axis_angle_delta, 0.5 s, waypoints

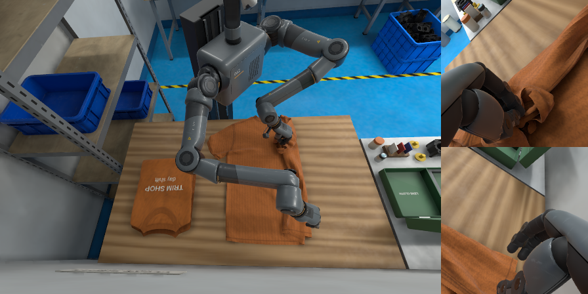R 649 -295 132, -7 -3 -100, 88 47 -8, 40, tips 17 19 124, 26 75 125, 6 75 124, -15 75 121. L 386 -33 53, -7 -4 -100, -81 -58 8, 0, tips 17 -52 118, 24 -56 124, 6 -59 125, -13 -52 121. Base. Camera 565 -568 957, -38 30 -87, 73 68 -8

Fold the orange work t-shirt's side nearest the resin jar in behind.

right position: 0.0 0.0 0.0; gripper: 4.0; thumb: 0.0 0.0 0.0; index: 0.0 0.0 0.0; middle: 0.0 0.0 0.0; ring: 0.0 0.0 0.0
left position: -0.6 -0.5 -1.4; rotation: -0.29 0.17 0.94 1.9; thumb: 0.5 -2.2 -1.3; index: -0.2 2.1 -1.0; middle: 0.0 1.4 -0.6; ring: 0.0 -0.1 0.0
